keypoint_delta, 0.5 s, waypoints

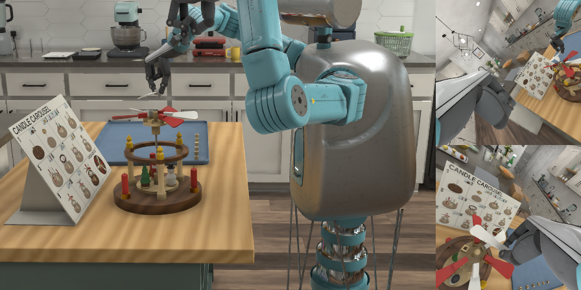R -174 311 1551, -2 100 -6, -87 1 49, 2, tips 15 34 124, 16 56 125, 7 45 62. L -67 124 1130, -22 97 12, 86 25 -44, 0, tips 21 -44 80, 17 -47 124, 6 -43 74. Base. Camera 626, 0 30 96, 100 0 0

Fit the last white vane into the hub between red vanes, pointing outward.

R481523423500500499505500490t500510497i501490496m500500500 L500500500500500500500500500t501499501i499499501m500500500 B500500500
